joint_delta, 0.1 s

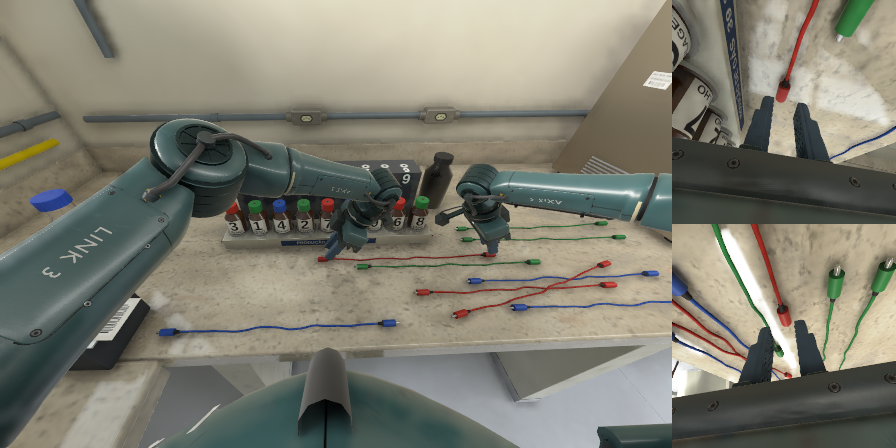R joints 98 51 -115 92 -109 91 -48, 493 -403 47, 0 -51 -86, 100 1 0, 23. L joints 100 -14 -123 60 -77 92 -22, 489 0 47, 4 49 -87, -100 0 -5, 23. Torso joints 436. Base. Camera 113 -3 462, 75 -2 -66, -3 -100 0

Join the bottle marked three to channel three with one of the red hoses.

R488503495489492484495500 L482513510507475501505500 B500500500
